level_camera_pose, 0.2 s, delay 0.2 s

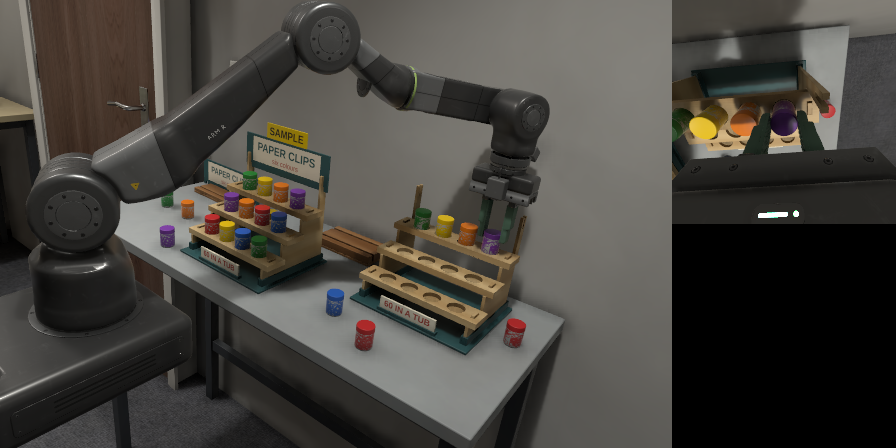R 329 365 900, 0 100 -1, 78 0 -63, 32. Base. Camera 1358, 3 38 92, 100 -9 0
R582591475500600499578500437032 B500500500

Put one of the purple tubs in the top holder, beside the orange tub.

R582592475500600499578500437042
